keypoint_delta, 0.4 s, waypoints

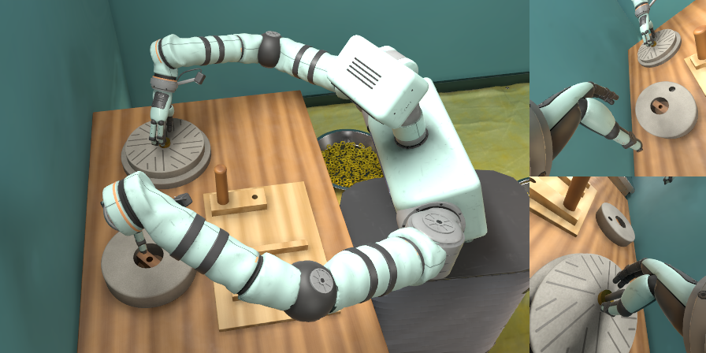R -248 934 990, -3 100 0, -30 -1 -95, 39, tips 13 14 105, 18 65 105, 4 66 106. L -236 765 569, -1 100 0, 64 1 -77, 80, tips 13 7 104, 18 -86 105, 3 -85 105. Base. Camera 1012, 0 74 67, 100 0 0

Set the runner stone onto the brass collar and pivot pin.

R499493501502501504499501496t500499500i500501500m500501500 L500503501496501503504501498t500499500i500500500m500500500 B500500500
